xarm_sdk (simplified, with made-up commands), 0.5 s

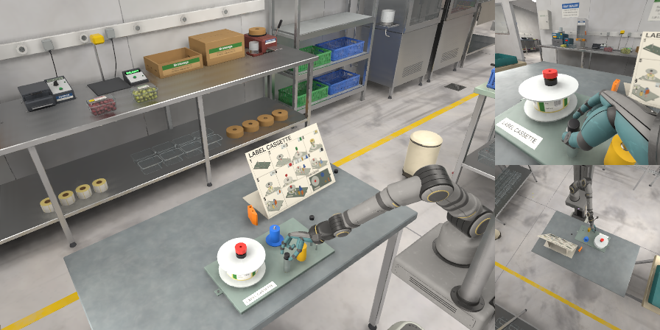R 405 468 94, -2 66 -75, 100 5 1, 17, tips 13 19 104, 13 59 105, 5 37 61. Base. Camera -258 1069 1062, 69 -47 -55, -59 -81 -4
arm.set_servo_cartesian([405.2, 468.5, 94.4, 179.1, -41.2, 93.4])
arm.set_gripper_position(176)
arm.move_thumb(12.9, 19.1, 104.3)
arm.move_index(13.0, 59.3, 105.2)
arm.move_middle(5.3, 37.5, 60.6)
base.move(0.0, 0.0, 0.0)

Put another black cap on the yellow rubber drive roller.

arm.set_servo_cartesian([434.1, 391.6, 124.3, 179.7, -41.3, 85.2])
arm.set_gripper_position(181)
arm.move_thumb(12.9, 18.1, 104.3)
arm.move_index(13.1, 60.3, 105.2)
arm.move_middle(5.4, 36.4, 62.0)
base.move(0.0, 0.2, 0.0)
